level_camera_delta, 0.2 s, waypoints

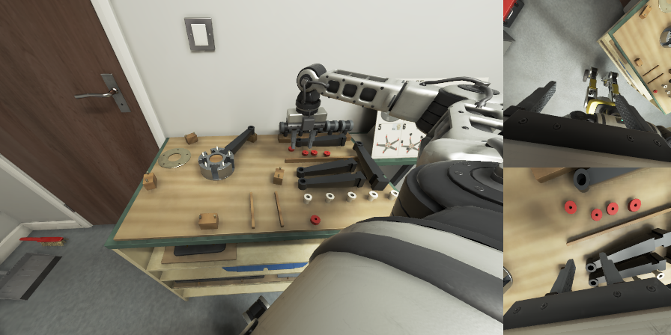R 173 337 480, 7 100 -3, 100 -7 -4, 46. L -342 -36 -27, 0 100 0, 79 0 62, 110. Base. Head -38 43. Camera 449, 0 68 73, 100 0 0

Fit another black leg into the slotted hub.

R542506491506549495500 L500500500 B500500500
